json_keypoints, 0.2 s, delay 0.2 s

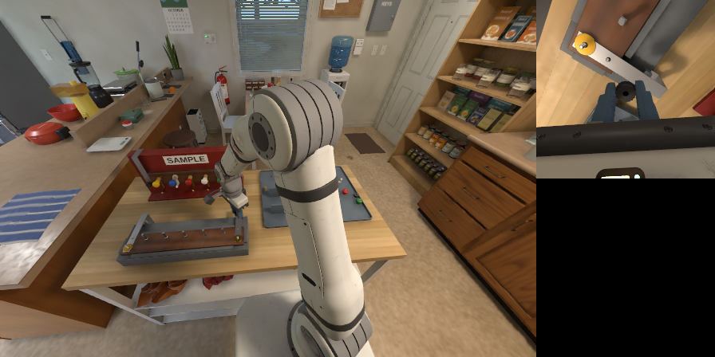R 451 212 144, 0 0 -100, 80 60 0, 24. Base. Camera 6 140 731, 73 -9 -68, -12 -99 0
{"arm": {"points": [450.9, 213.0, 264.1, 433.8, 199.2, 144.1, 468.6, 225.6, 144.1]}, "base": [0.0, 0.0, 0.000]}

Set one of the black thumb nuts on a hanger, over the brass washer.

{"arm": {"points": [432.4, 344.7, 263.2, 425.1, 327.3, 143.2, 438.8, 362.6, 143.2]}, "base": [0.1, 0.0, 0.000]}
